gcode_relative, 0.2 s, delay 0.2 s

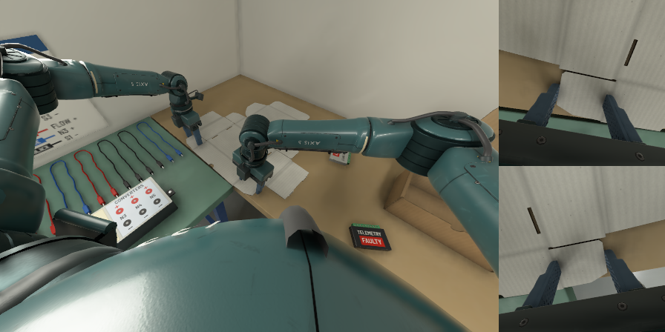R 380 83 14, 2 5 -100, -50 -87 -5, 61. L 531 349 15, -3 -4 -100, -49 -87 5, 61. Base. Head 14 52. Camera 102 18 459, 60 15 -78, 24 -97 0

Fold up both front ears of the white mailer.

T1 G91 G1 X1.9 Y2.9 Z14.0 A0.0 B0.0 C0.0 S59.7
T2 G91 G1 X-1.7 Y-2.8 Z13.9 A0.0 B0.0 C0.0 S59.6
